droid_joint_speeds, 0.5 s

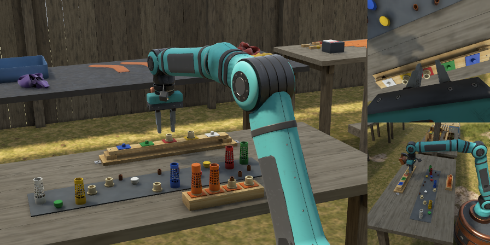R joints -12 19 79 0 81 13, 831 169 105, 0 0 -100, 0 100 0, 34. Camera -786 497 634, 93 -22 -30, -24 -97 -3

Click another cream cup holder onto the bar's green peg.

[-0.19, -0.33, 0.40, 0.00, -0.07, 0.19, 0.69]
